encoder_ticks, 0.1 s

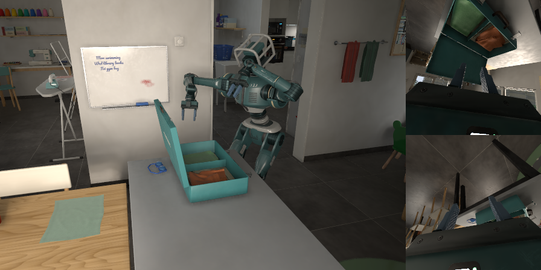R joints 101 70 -100 123 -96 64 -159, 442 -236 934, 35 24 -90, -56 83 0, 70. L joints 109 42 -68 120 75 -102 72, 457 149 1170, 71 -1 -71, 1 100 0, 34. Torso joints 337. Base. Camera 1718 1168 1550, -66 -66 -36, -70 71 0
3194,2847,908,3453,959,2774,238,70,3286,2531,1278,3411,2906,886,2863,34,337,0,0,2048

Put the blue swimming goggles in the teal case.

3194,2848,908,3453,959,2774,238,70,3286,2531,1278,3411,2906,886,2863,34,337,11,-35,2084
